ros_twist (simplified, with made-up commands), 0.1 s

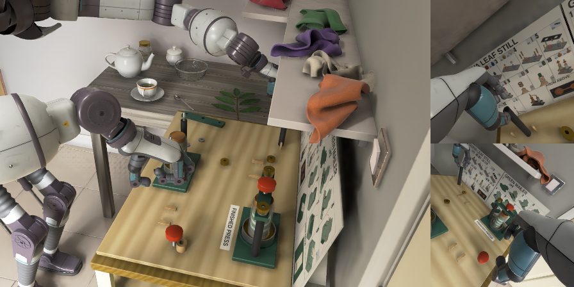R 687 -276 231, 2 1 -100, 93 37 2, 29, tips 24 24 134, 25 92 135, 8 54 93. L 932 290 177, 27 6 -96, -94 -20 -27, 33, tips 22 -32 153, 34 -85 154, 9 -85 154. Base. Camera 936 -907 841, -16 80 -58, 97 24 6

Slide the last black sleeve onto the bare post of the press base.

right_twist: {linear: {x: 0.000, y: 0.000, z: 0.000}, angular: {x: 0.00, y: 0.00, z: 0.00}}
right_gripper: {position: 0.029}
right_thumb: {thumb_x: 0.000, thumb_y: 0.000, thumb_z: 0.000}
right_index: {index_x: 0.000, index_y: 0.000, index_z: 0.000}
right_middle: {middle_x: 0.000, middle_y: 0.000, middle_z: 0.000}
left_twist: {linear: {x: -0.005, y: 0.001, z: -0.111}, angular: {x: 0.00, y: 0.00, z: 0.00}}
left_gripper: {position: 0.033}
left_thumb: {thumb_x: 0.000, thumb_y: 0.000, thumb_z: 0.000}
left_index: {index_x: 0.000, index_y: 0.000, index_z: 0.000}
left_middle: {middle_x: 0.000, middle_y: 0.000, middle_z: 0.000}
cmd_vel: {linear: {x: 0.000, y: 0.000}, angular: {z: 0.00}}
